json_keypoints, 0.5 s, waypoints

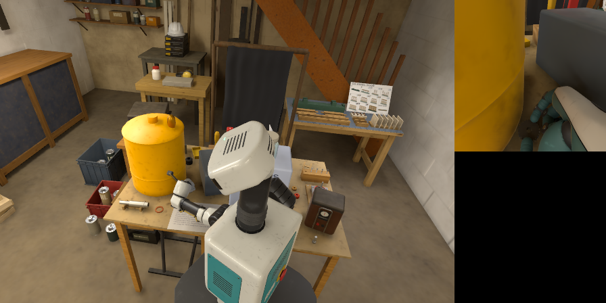R 628 -367 23, 54 3 -84, 5 -100 0, 14, tips 17 26 107, 18 65 108, 6 45 65, -10 42 58, -22 41 53. Base. Camera -171 345 1038, 47 -67 -57, -80 -60 5
{"arm": {"points": [563.4, -370.5, 124.0, 627.4, -350.3, 23.0, 629.1, -384.0, 23.1], "thumb": [17.1, 26.2, 107.1], "index": [17.5, 65.5, 108.1], "middle": [6.0, 44.5, 64.6], "ring": [-10.0, 41.6, 58.0], "little": [-21.6, 40.7, 52.6]}, "base": [0.0, 0.0, 0.000]}

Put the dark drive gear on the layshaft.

{"arm": {"points": [528.6, -349.0, 218.6, 585.2, -339.5, 112.8, 590.3, -358.6, 115.7], "thumb": [17.1, 30.7, 104.6], "index": [18.5, 58.0, 105.1], "middle": [6.0, 44.6, 63.6], "ring": [-10.0, 42.4, 57.6], "little": [-21.6, 41.5, 51.7]}, "base": [0.3, 0.0, 0.000]}
